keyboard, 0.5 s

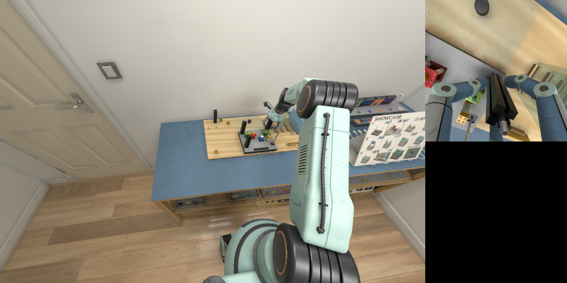R 363 667 637, -4 98 19, 99 2 12, 31, tips 0 -23 145, 21 10 146, -21 12 146. Base. Head -7 53. Camera 764, 0 80 60, 100 0 0

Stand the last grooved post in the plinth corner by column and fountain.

> r17 z7 thumb 0 -3 0 index 1 1 0 middle -2 1 1
